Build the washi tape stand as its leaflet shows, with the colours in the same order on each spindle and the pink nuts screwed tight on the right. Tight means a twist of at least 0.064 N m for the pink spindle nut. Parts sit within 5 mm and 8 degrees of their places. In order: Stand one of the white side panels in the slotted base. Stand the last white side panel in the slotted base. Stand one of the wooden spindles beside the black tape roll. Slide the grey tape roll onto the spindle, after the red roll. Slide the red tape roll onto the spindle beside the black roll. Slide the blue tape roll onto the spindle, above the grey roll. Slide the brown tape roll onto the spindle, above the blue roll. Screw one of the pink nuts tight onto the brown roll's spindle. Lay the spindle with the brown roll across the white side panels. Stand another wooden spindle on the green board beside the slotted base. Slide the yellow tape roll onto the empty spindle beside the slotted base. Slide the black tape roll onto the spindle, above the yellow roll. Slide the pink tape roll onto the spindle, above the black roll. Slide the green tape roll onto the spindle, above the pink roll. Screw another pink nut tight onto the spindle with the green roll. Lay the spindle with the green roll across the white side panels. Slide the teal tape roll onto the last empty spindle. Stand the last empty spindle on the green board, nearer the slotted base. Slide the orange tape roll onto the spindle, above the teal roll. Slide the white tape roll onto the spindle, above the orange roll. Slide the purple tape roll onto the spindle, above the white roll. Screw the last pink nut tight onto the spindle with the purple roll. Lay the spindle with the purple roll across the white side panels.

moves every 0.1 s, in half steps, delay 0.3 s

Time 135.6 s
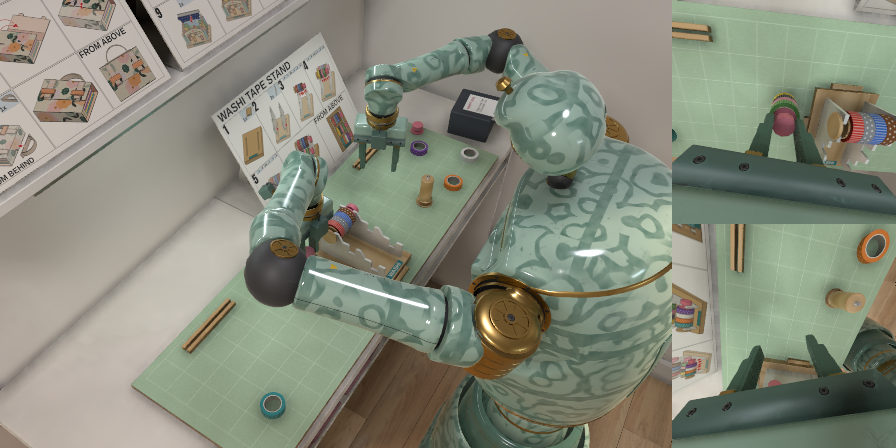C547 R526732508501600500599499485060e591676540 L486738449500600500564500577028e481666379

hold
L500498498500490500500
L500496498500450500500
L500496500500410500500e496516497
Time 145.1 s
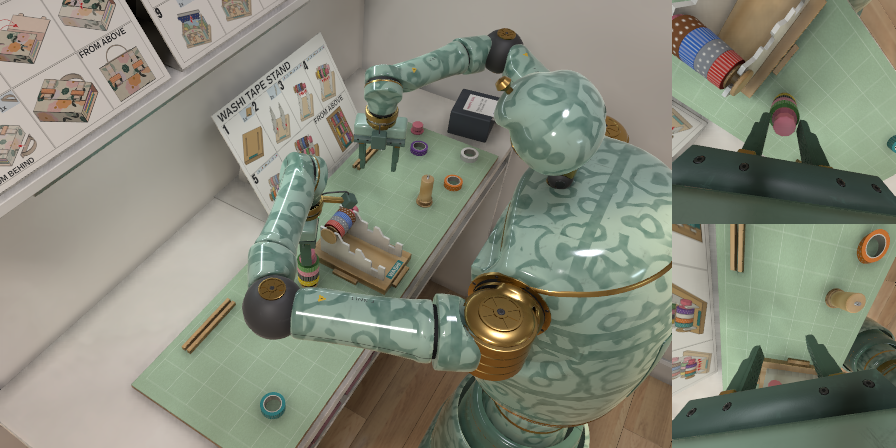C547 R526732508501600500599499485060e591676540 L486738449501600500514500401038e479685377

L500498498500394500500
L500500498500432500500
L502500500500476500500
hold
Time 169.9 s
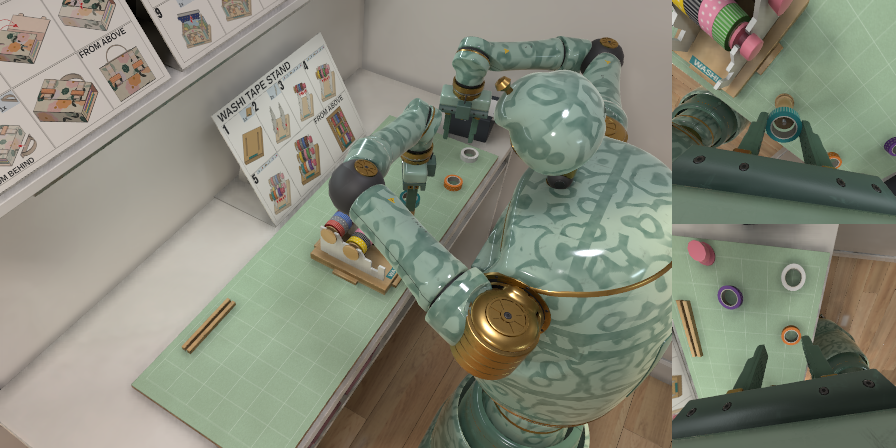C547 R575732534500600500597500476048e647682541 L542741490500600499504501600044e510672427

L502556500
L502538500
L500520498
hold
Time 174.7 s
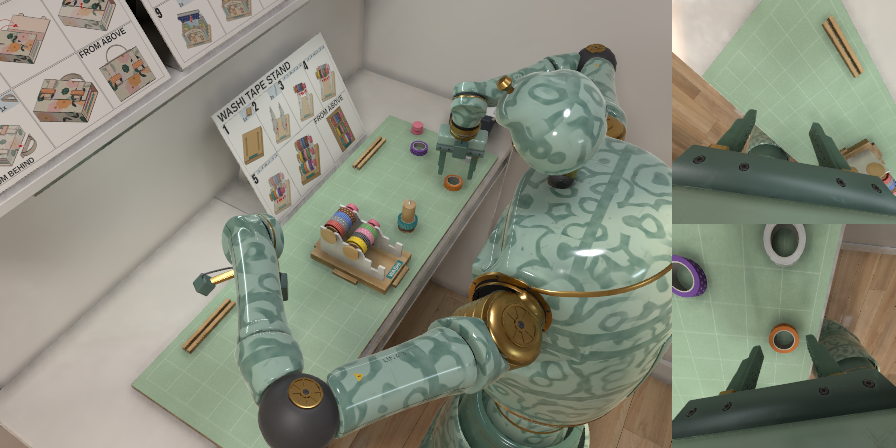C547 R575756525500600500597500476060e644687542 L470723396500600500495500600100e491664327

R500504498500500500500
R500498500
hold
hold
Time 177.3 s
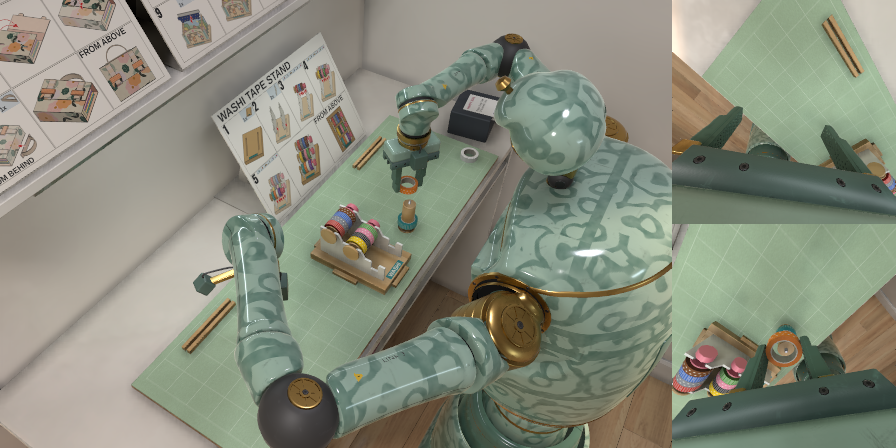C547 R541734494500600501593500537045e596680542 L470723396500600500495500600110e491664327

hold
R502500500
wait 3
R507506483
R512514466
R511520471
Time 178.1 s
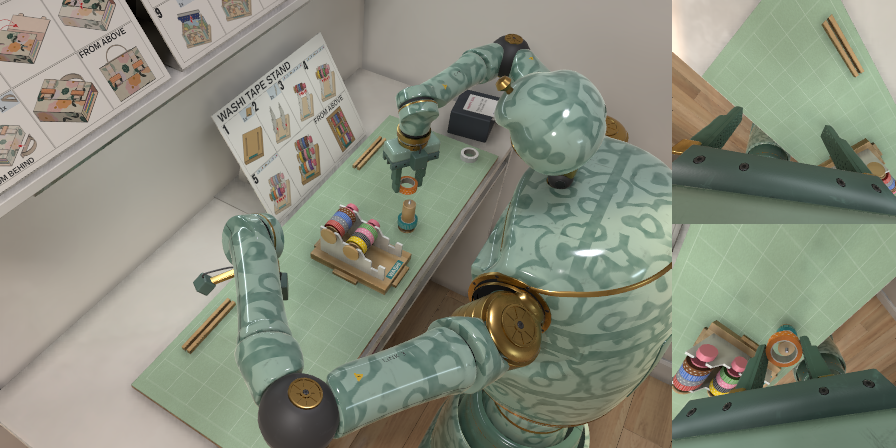C547 R541734494500600500593500537045e596680542 L470723396500600500495500600110e491664327

R504522489
R502522498
R502522500
R502522498
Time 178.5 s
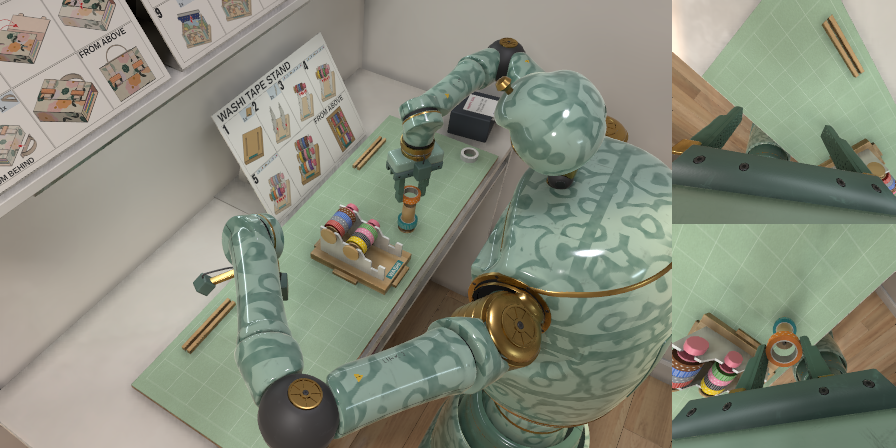C547 R543738489500600500593500537045e594683541 L470723396500600500495500600110e491664327

R500524500
R500538500
R500550500 L500500500
R502546500
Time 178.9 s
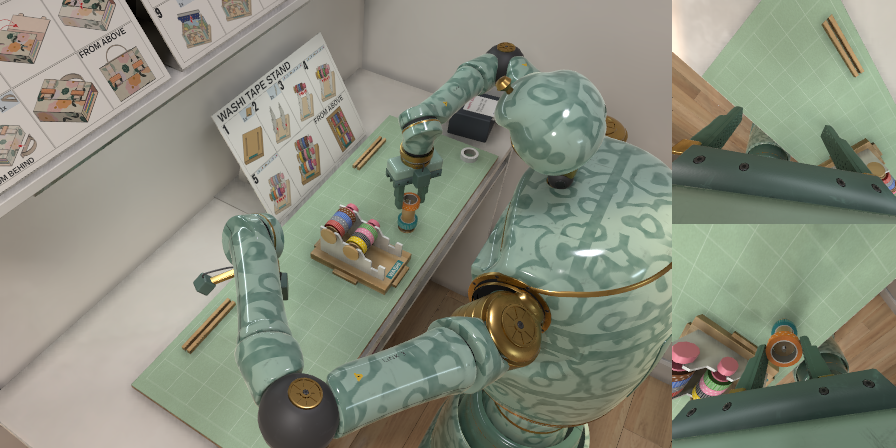C547 R543744489500600500593500537045e594686541 L470723396500600500495500600110e491664327

R500532500
R502516500
hold
hold
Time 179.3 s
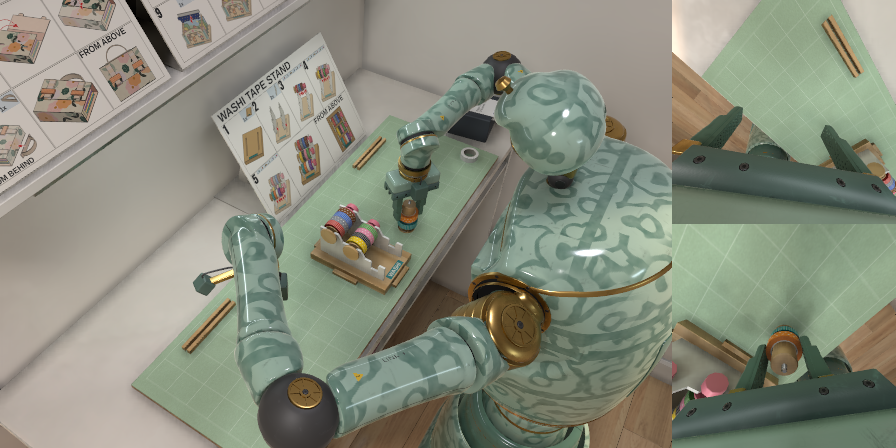C547 R543753489500600500593500537045e594691541 L470723396500600500495500600110e491664327

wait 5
R500502500500500500515
hold
hold
hold
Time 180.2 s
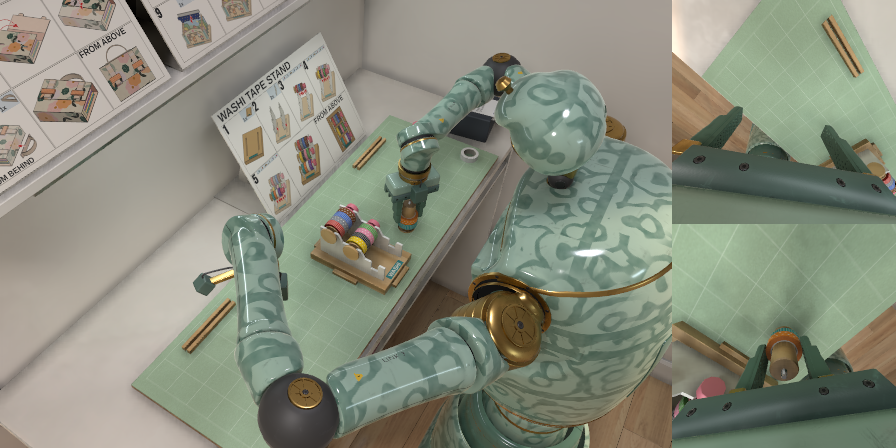C547 R543754489500600500593500537050e594691541 L470723396500600500495500600110e491664327

R502494498
R502476498
R500452500
R502436502
R509432508500504498500
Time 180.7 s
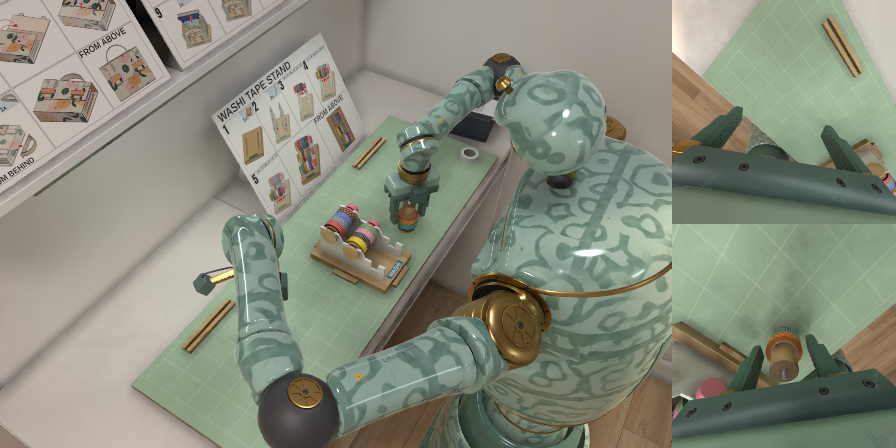C547 R543753489500600500593500537060e594690541 L470723396500600500495500600110e491664327

R525446531500516498500
R543466556500528500500
R555484570500534500500
R558494575500536500500
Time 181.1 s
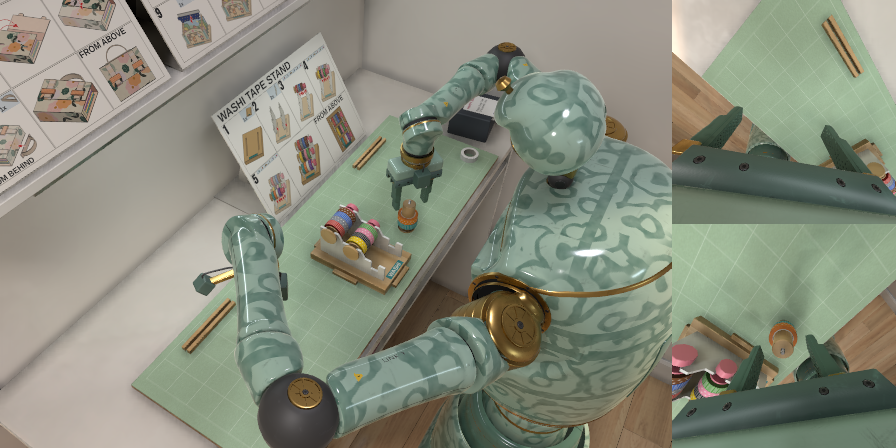C547 R544740491500600500594500534060e598682542 L470723396500600500495500600110e491664327

R560498575500536500500
R560502577500538498500
R560508577500538498500
R559512579500538498500
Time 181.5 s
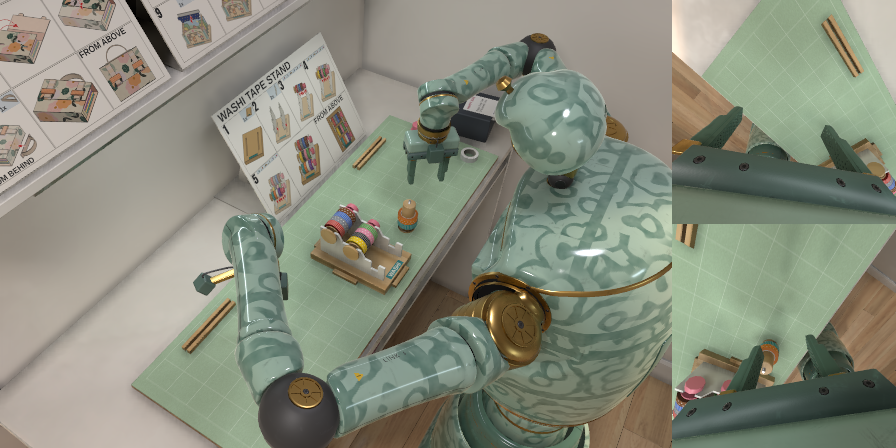C547 R556736507499600500600501509060e621682546 L470723396500600500495500600110e491664327

R560512577500538500500
R560514577502538500500
R560518577502536498500
R558522577500536498500
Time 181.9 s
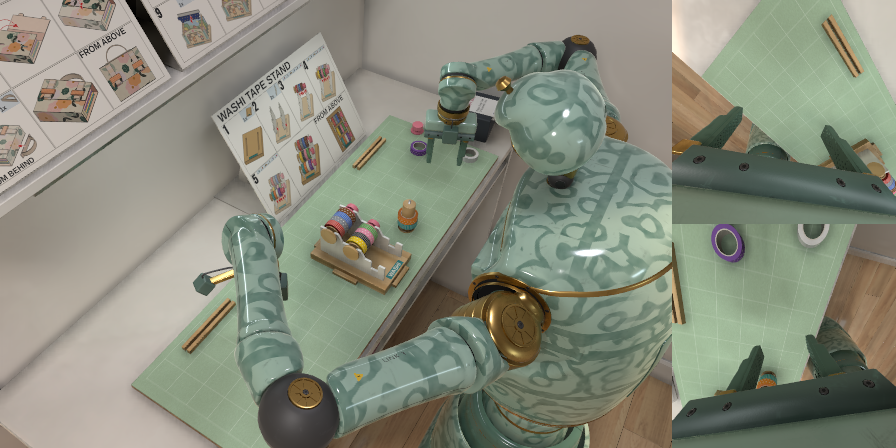C547 R568738524500600499598500480060e641683543 L470723396500600500495500600110e491664327

R558528577500536500500
R556534573502536500500
R543536556502528498500
R528536535502518498500
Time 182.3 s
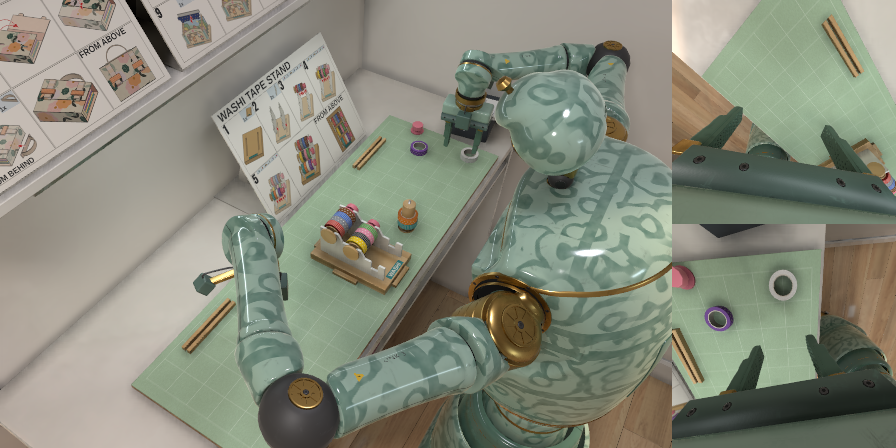C547 R581743541500600499589500454060e655683538 L470723396500600500495500600110e491664327

R513522517502508500500
R503508505
R500500500500500500500
hold
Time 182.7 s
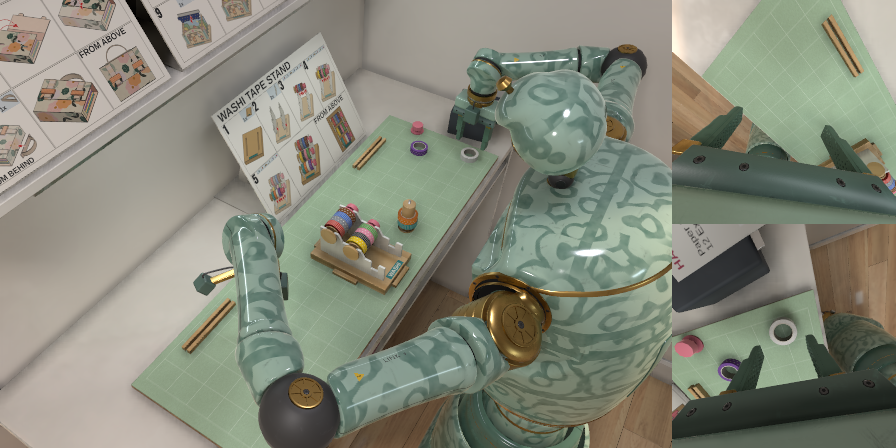C547 R589751552501600500579499438060e659683536 L470723396500600500495500600110e491664327

R500502500
R500520498
R498542498
R498548498
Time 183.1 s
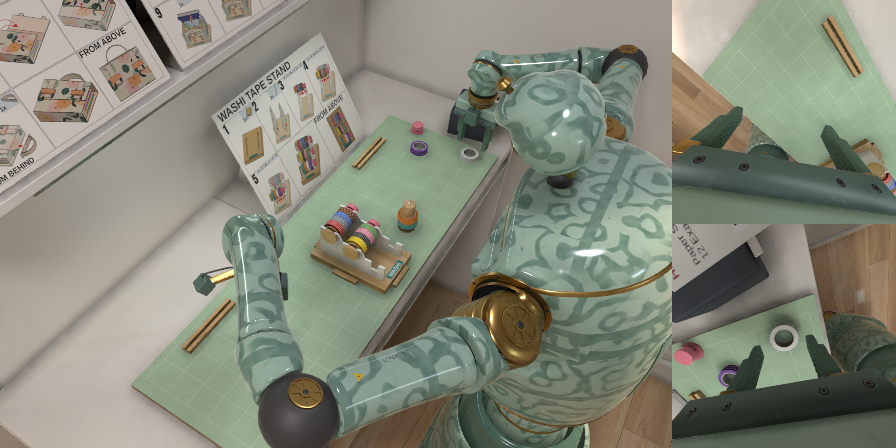C547 R589751552500600500578500438060e659683536 L470723396500600500495500600110e491664327

R500538500
R502520500
hold
R500500498
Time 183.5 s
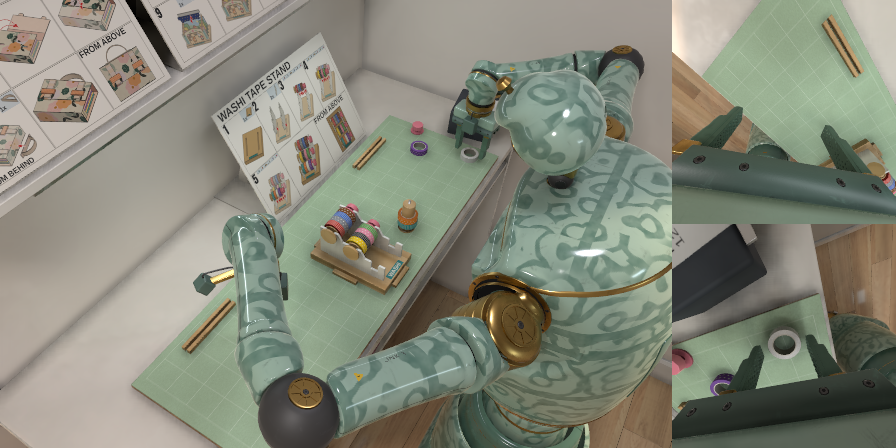C547 R589760552501600500579499438060e657684537 L470723396500600500495500600110e491664327

hold
R500500500500500500460
R502500500500500500460
R502498500500500500460
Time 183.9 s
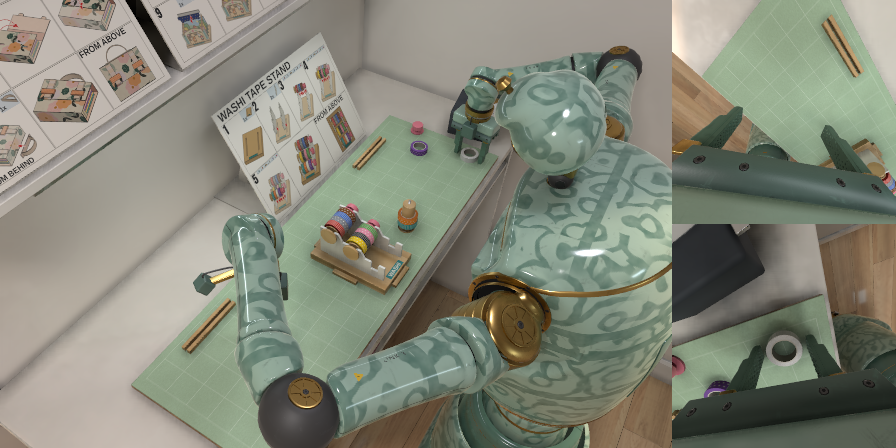C547 R589761552500600500579500438060e657684537 L470723396500600500495500600110e491664327

R500498498500500500490
R500496498500500500490
R497482495500498500490
R494466491500496500500
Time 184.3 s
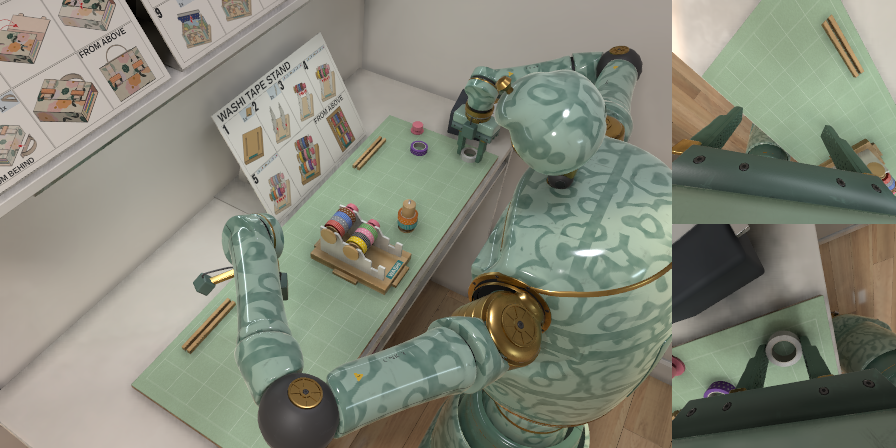C547 R589761552500600500579500438044e657684537 L470723396500600500495500600110e491664327

R477458472500486500500
R458456452500474500500
R448458438500468500500
R443462431500464500500
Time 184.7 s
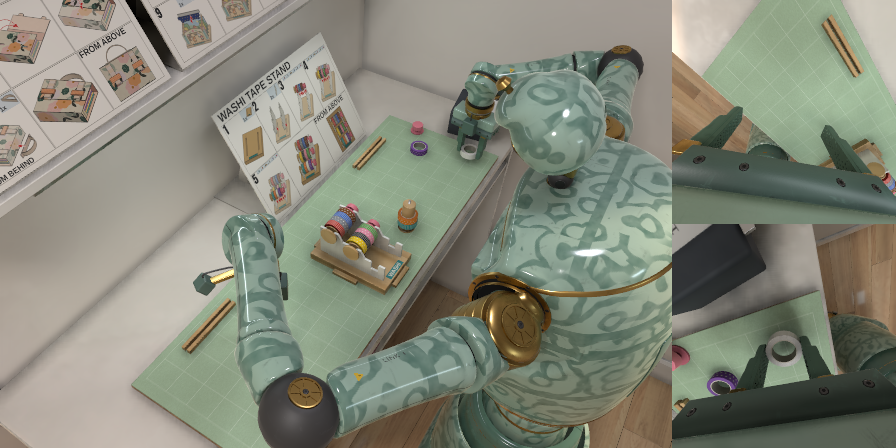C547 R587755549500600500582500442044e657684537 L470723396500600500495500600110e491664327

R441464429500462500500
R441466429498464500500e433494523
R439468430498464500500
R439468430500462500500
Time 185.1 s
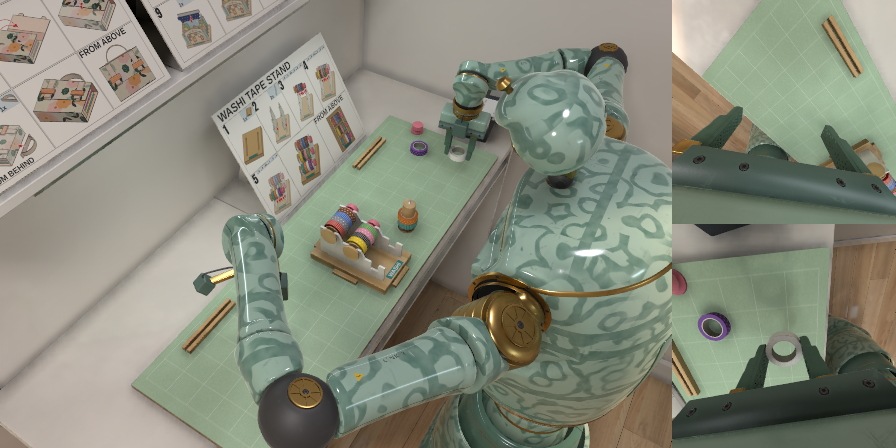C547 R575747535500600501594500466044e647685541 L470723396500600500495500600110e491664327

R441470429500462500500
R441472429498464500500
R441474429498464502500
R441474429498464502500
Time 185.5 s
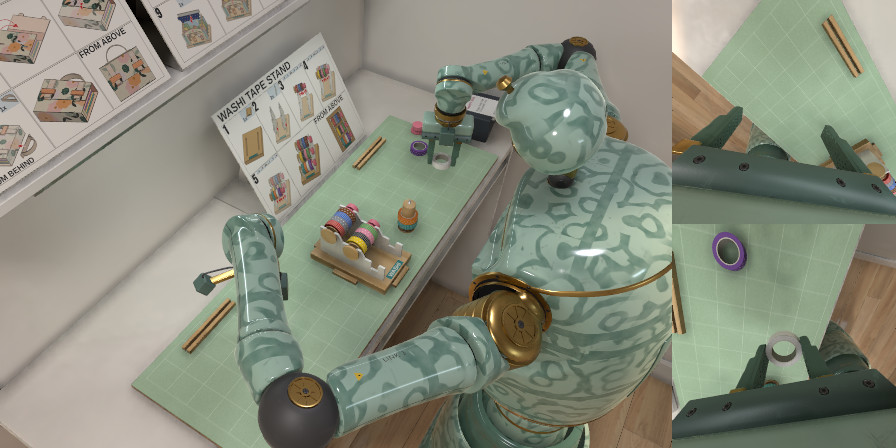C547 R562740519501600501600499493044e629683545 L470723396500600500495500600110e491664327

R441478431500464500500
R443482433500464500500
R455492445500472502500
R468502462500480502500
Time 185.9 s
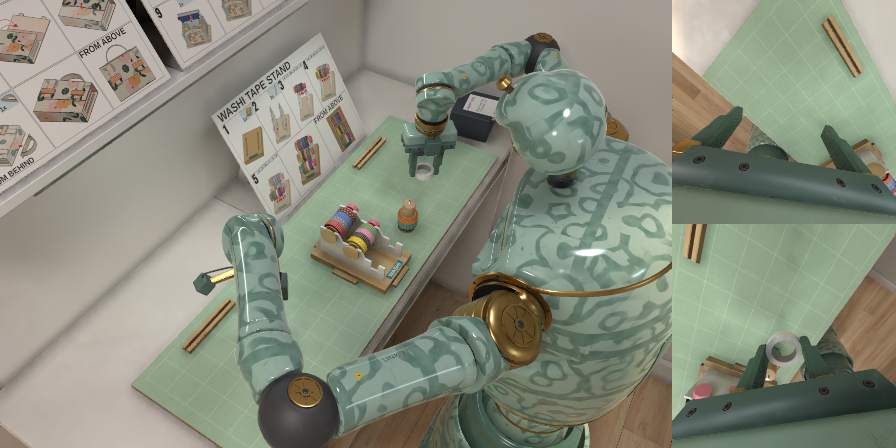C547 R549734503501600501598499521044e608681545 L470723396500600500495500600110e491664327

R483504479498488502500
hold
R500500500500500500500
R502500500
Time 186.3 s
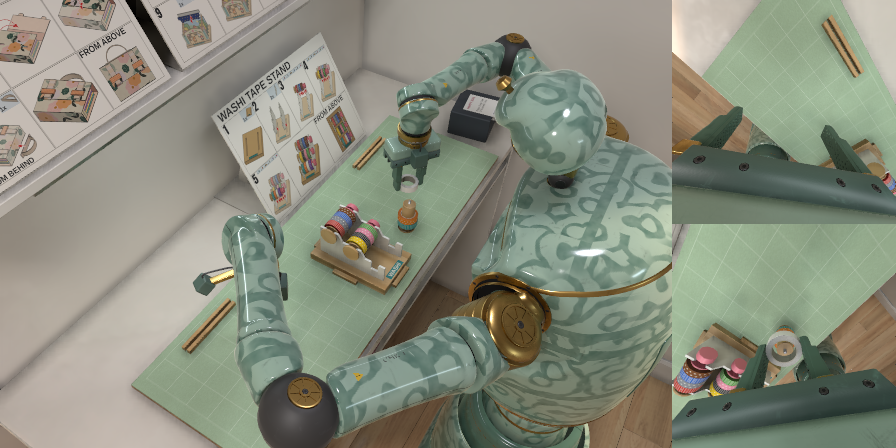C547 R541734494500600500593500537044e596680542 L470723396500600500495500600110e491664327

R503500496
R507508483
R514516468
R513522474
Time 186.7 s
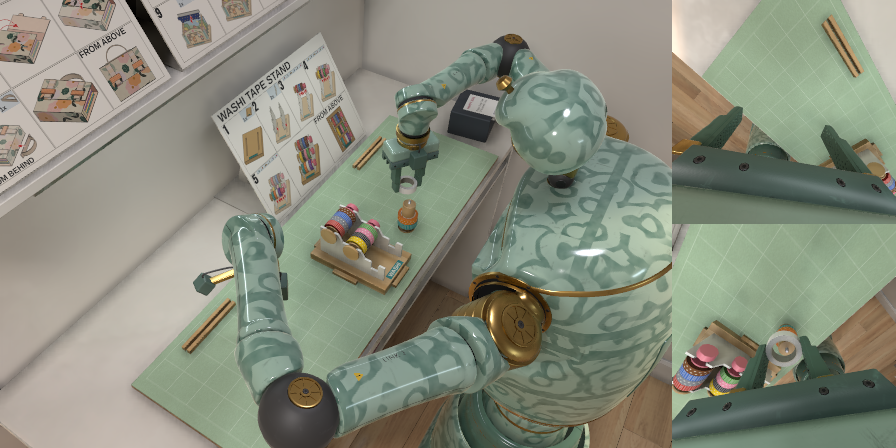C547 R541734494500600500593500537044e596680542 L470723396500600500495500600110e491664327

R506524489
R503524496
R500524498
R500528500
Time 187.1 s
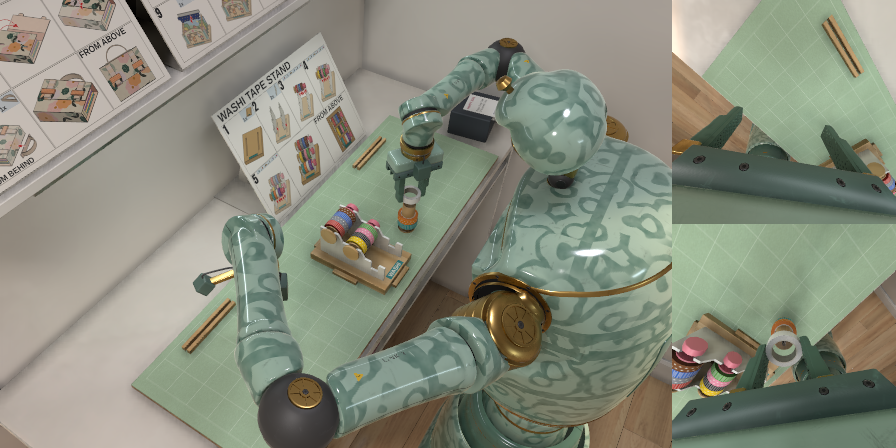C547 R543739489500600500593500537044e594683541 L470723396500600500495500600110e491664327

R500534500
R502536500
R502534500
R500522500
